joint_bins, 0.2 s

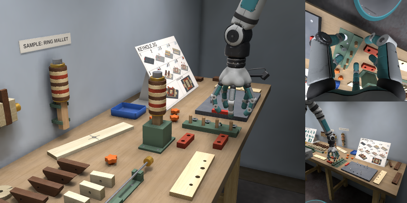R joints 16 24 135 -1 22 -75, 408 -99 938, -1 -1 -100, 50 87 -1, 84, tips 0 -56 147, 45 -15 147, 28 38 147, -27 38 147, -45 -15 147. Torso joints 777. Base. Camera 206 933 1309, 42 -85 -32, -90 -44 -1

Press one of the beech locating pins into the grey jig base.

128 130 128 128 126 128 103 128 133 128 123 130 128 125 123 128 131 123 128 133 130 128 128 128 128 128
